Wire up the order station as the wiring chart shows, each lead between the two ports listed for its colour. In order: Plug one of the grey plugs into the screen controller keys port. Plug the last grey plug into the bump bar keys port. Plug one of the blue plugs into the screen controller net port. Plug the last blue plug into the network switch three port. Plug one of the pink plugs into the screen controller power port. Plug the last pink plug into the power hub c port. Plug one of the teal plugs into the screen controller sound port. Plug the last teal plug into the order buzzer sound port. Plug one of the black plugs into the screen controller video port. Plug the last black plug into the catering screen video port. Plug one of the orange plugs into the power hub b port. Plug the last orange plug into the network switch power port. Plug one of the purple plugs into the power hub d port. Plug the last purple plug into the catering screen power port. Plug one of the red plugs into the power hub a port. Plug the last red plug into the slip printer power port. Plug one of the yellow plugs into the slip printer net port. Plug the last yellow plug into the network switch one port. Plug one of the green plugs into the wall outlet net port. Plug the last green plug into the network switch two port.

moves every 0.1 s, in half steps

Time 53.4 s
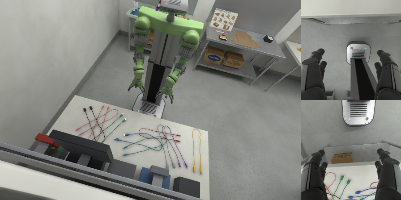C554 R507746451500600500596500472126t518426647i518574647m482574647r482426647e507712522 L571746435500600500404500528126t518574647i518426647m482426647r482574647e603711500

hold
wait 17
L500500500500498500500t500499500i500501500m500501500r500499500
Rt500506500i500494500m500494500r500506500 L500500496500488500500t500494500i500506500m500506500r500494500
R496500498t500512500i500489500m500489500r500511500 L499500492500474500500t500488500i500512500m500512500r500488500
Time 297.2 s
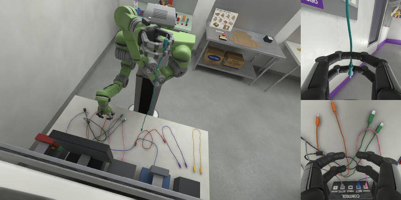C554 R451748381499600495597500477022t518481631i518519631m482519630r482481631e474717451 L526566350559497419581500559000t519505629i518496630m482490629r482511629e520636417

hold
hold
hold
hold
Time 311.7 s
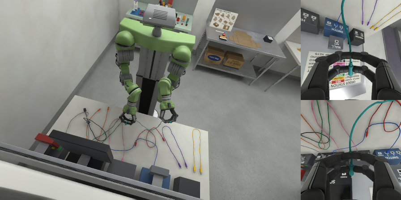C554 R493726361484585449595500470000t518497629i518506629m482511629r482490629e484715454 L560698349517559421598499520000t519505629i518496630m482490629r482511629e564732425

R493390469464508512500e517498470 L441506455510540503500e494490459
R493398471466508512500 L450506462508536501500e496490461
R495414475471508511500e510492485 L463504472506528501500e498496468
R498440484479506508500e510494485 L478502481504518500500e500500484
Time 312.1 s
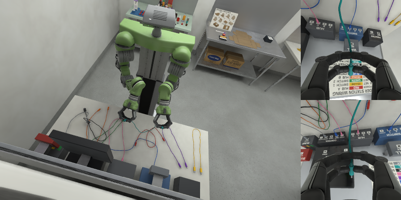C554 R491704353475568432594500465000t518497629i518506629m482511629r482490629e487713449 L548699341497564423600499495000t519505629i518496630m482490629r482511629e563730417

R499466494489502505500e505498491 L489500491502510500500e500498486
R500486500e503502494 Le499500494
R500496502498500502500e500502498
hold
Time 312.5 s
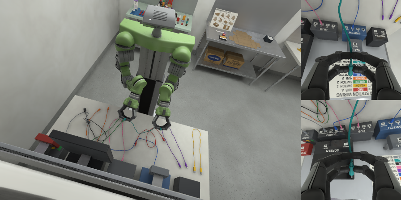C554 R491699352472564429593500464000t518497629i518506629m482511629r482490629e488713448 L547699339493564424600499490000t519505629i518496630m482490629r482511629e563729415

hold
hold
L500498502
R500500504 L498498502
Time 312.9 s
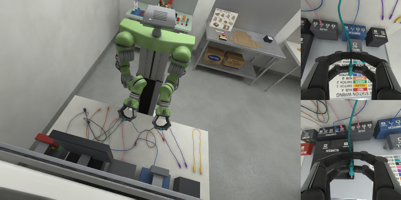C554 R491699352472564429593500464000t518497629i518506629m482511629r482490629e488713448 L547700339493564424600500491000t519505629i518496630m482490629r482511629e563729415

hold
L498498502
hold
hold
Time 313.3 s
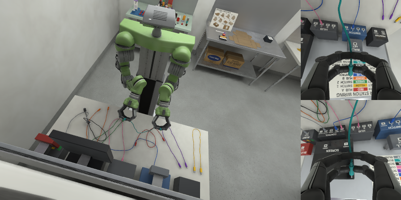C554 R491700352472564429593500464000t518497629i518506629m482511629r482490629e488713448 L546699339493564424600500491000t519505629i518496630m482490629r482511629e563729415

hold
hold
hold
hold
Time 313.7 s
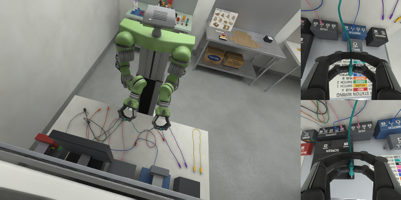C554 R491700352472564429593500464000t518497629i518506629m482511629r482490629e488713448 L546699339493564424600500491000t519505629i518496630m482490629r482511629e563729415

hold
hold
hold
hold
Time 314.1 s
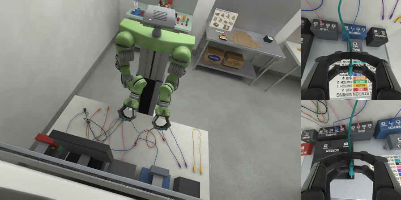C554 R491700352472564429593500464000t518497629i518506629m482511629r482490629e488713448 L546699339493564424600500491000t519505629i518496630m482490629r482511629e563729415

hold
hold
hold
hold
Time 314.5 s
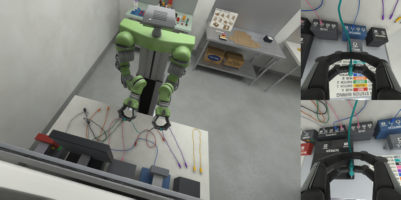C554 R491700352472564429593500464000t518497629i518506629m482511629r482490629e488713448 L546699339493564424600500491000t519505629i518496630m482490629r482511629e563729415

hold
hold
hold
hold
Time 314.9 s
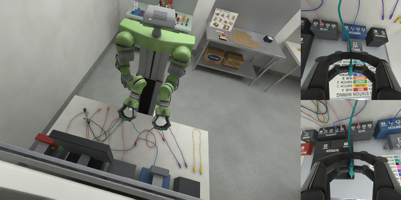C554 R491700352472564429593500464000t518497629i518506629m482511629r482490629e488713448 L546699339493564424600500491000t519505629i518496630m482490629r482511629e563729415

hold
hold
hold
hold
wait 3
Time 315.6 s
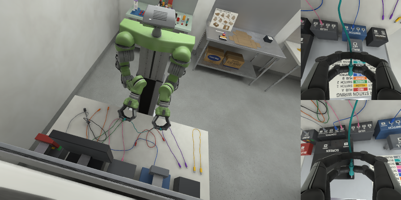C554 R491700352472564429593500464000t518497629i518506629m482511629r482490629e488713448 L546699339493564424600500491000t519505629i518496630m482490629r482511629e563729415

hold
hold
hold
hold
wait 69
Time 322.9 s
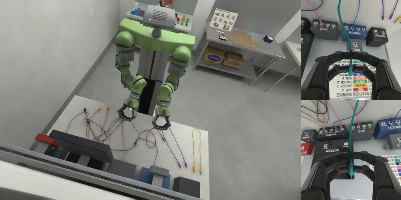C554 R491700352472564429593500464000t518496629i518506630m482511629r482490629e488713448 L546699339493564424600500491000t519505629i518496630m482490629r482511629e563729415

Rt500521481i500467469
hold
hold
hold
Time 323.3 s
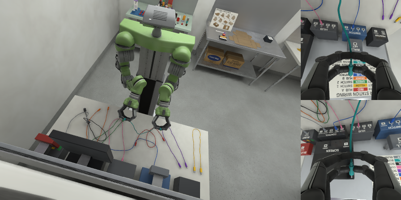C554 R491700352472564429593500464000t518496629i518506630m482511629r482490629e488713448 L546699339493564424600500491000t519505629i518496630m482490629r482511629e563729415

hold
hold
hold
hold
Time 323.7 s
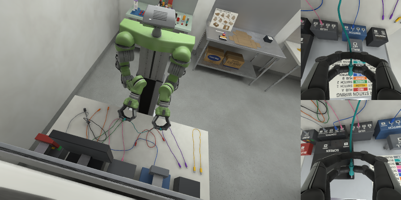C554 R491700352472564429593500464000t518496629i518506630m482511629r482490629e488713448 L546699339493564424600500491000t519505629i518496630m482490629r482511629e563729415

hold
hold
hold
hold
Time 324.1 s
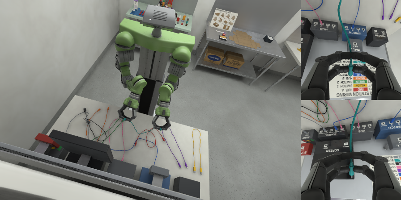C554 R491700352472564429593500464000t518496629i518506630m482511629r482490629e488713448 L546699339493564424600500491000t519505629i518496630m482490629r482511629e563729415

hold
hold
hold
hold
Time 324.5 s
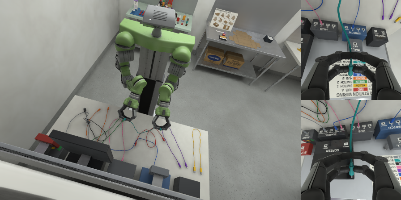C554 R491700352472564429593500464000t518496629i518506630m482511629r482490629e488713448 L546699339493564424600500491000t519505629i518496630m482490629r482511629e563729415

B500499500
B500497500
B500495500
B500494500
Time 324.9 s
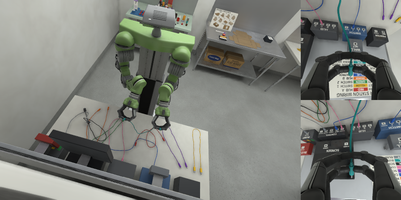C554 R490700352472564429593500464000t518496629i518506630m482511629r482490629e487713448 L546699339493564424600500491000t519505629i518496630m482490629r482511629e562729416

B500493500
Lt500478481i500533467 B500491500
B500490500
B500490500
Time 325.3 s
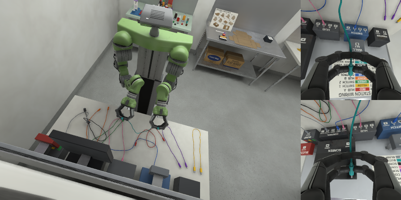C554 R486700353472564429593500464000t518496629i518506630m482511629r482490629e483713449 L542699340493564424600500491000t519506630i518496630m482490629r482511629e558729416

Lt499478481 B500490500
B500489500
B500490500
Lt500478481 B500490500
